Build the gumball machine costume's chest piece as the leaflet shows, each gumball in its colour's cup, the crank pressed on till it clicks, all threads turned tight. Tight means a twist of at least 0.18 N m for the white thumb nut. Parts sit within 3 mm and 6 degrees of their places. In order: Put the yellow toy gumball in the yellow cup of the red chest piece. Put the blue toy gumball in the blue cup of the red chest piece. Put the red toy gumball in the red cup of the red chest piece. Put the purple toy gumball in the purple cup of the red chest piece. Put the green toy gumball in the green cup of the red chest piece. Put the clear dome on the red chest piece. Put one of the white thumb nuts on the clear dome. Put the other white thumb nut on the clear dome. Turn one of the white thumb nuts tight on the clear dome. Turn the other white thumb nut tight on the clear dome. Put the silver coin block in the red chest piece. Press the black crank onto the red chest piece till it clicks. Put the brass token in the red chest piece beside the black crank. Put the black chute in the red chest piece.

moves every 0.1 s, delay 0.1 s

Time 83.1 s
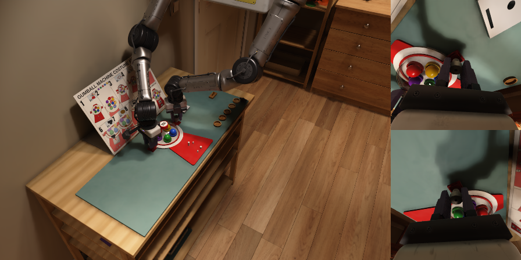C543 R458737479500600500431500572025e451652550 L484737520500600500597500524024e556658500

hold
R500500500501500500492
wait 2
R500500500500525500500 L500501500500525500504
R500501500500549500500 L500501500500550499500
R500501500500560500500e510508504 L500501500500561499500
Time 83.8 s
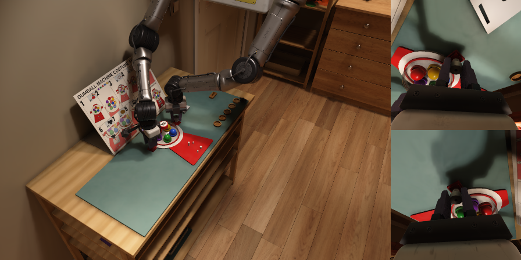C543 R458737479500600500459500591025e453654551 L483737520500600500599500490024e554657497

R500501500500561500500 L500501500500561499500
R500501499500561500500 L501501500500561500500
R500501499500561500500 L501501500500560500500
R500501499500561500500e514508503 L501501500499561499500
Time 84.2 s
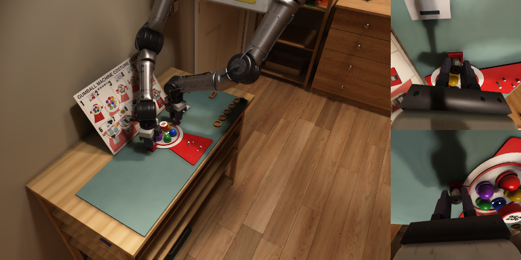C543 R458737479500600500544500590025e458657553 L483737520500600500555500417024e549652492

R500501498500557500510 L501501500499557500510
R500501498500538500508 L501501500499538500509
R500500498499513500500 L501501500500512499500
R500500498499480500500 L501501500500479499500
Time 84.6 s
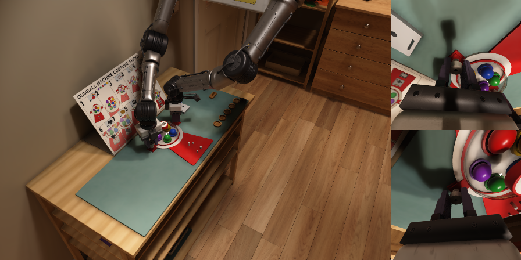C543 R458737479500600500585500553033e462659554 L484738520500600500504500400032e546649490

R501501500500453500500 L500500500500453500500
R500501501500440500500e484490495 L500500500500441500500e510510508
R500500500500438500500 L500500500500439500500
R499500500500438500500 L499500500499438500500
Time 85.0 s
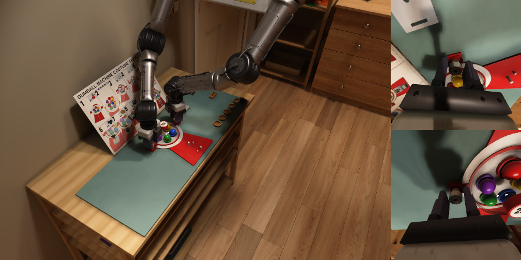C543 R458737479500600500524500597033e457656552 L484738520500600500572500430033e550653493

R501500500501438500500 L500500500499438500500
R501500501501439500500 L500500500500438500500
R499500500500443500486e487491494 L500500500500443500485
R499500500500465500500 L500501500500465500500
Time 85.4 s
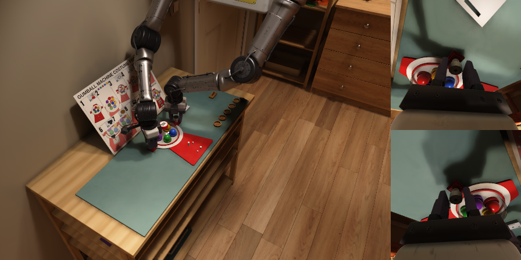C543 R458738479500600500441500581033e452653550 L484738520500600501599500511033e555658499

R500500500500492500500 L500501501500493500500
R501500499500524499500 L500500499500524500500
R501501500500547499500 L500500500500547500500
R501501499500558500500 L500500500500557500500
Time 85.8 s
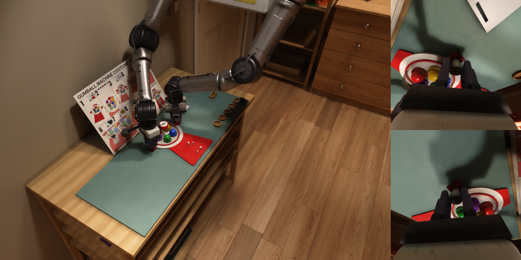C543 R458738479500600500461500592025e453654551 L484738520500600500599500487025e554657498

R501501500500560500492 L500500500500560500500
R501501500500560500500e511507505 L500500500500560500492
R500501500500560500500 L500500500500560500500
R500501500499560500500 L500500500500560500500e487486489
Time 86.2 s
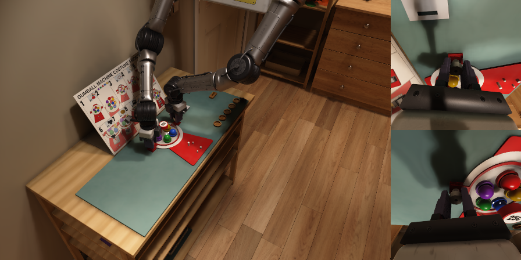C543 R458738479500600500545500589025e458657552 L484738520501600500554500416025e549652493

R500501500499557500510 L500500500500556500510
R500501500500538500508 L500500500500537500508
R500500500500512500500 L500500501500512500500
R500500500500479500500 L500499501500479500500
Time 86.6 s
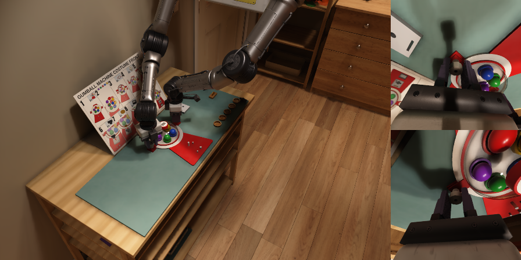C543 R458738479500600500585500553033e462659553 L484738520500600500504500400033e546648490

R500500500499453500500e486493498 L500499500500453500500
R500500500500441500500 L501500499500441500500
R499499500500438500500 L500501500500438500500
R500500500500438500500 L500501500500438500500
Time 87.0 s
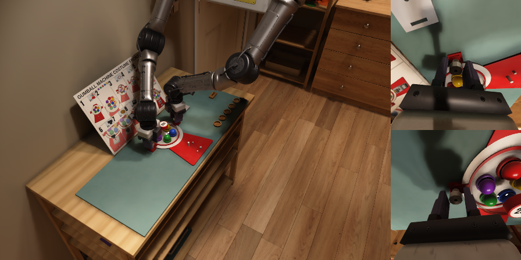C543 R459738479500600500524500597033e457656552 L484738520500600500572500431033e550653494

R500500500500438500500e486490495 L500500500500438500500
R500500500500438500500 L500500500499439500500
R499500500500443500485 L500500500500443500485
R500500500500465500500 L500500501500465500500e504505507
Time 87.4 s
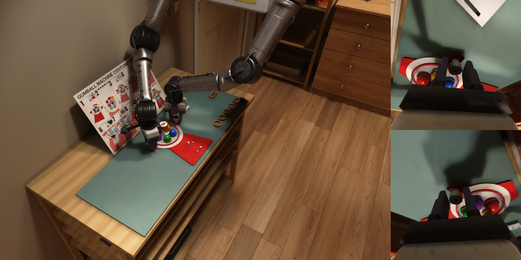C543 R458738479500600500441500580033e452653550 L484738520500600501599500511033e555658499

R501500500500493500500 L500501500500492500500
R500500499500524500500 L499500499500524500500
R500501500500547499500 L500500500500547500500
R501501500500558499500e509507504 L501500500500558500500
